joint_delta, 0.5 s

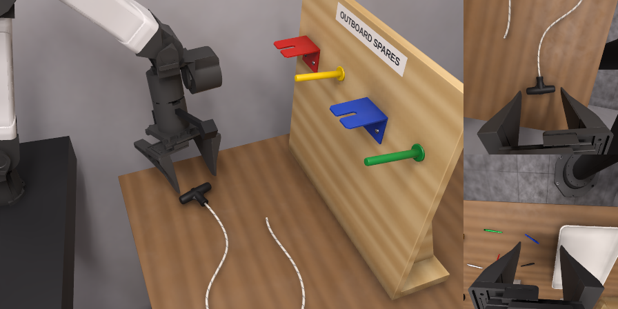R joints 0 27 93 59 91 -3, 399 -301 81, 1 -1 -100, -7 100 -1, 75. L joints -10 15 122 42 74 105, 385 269 49, 5 -26 -96, -91 -41 6, 75. Camera 325 -321 644, 16 72 -68, 97 -22 -1

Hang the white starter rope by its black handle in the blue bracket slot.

L494520550409498502500
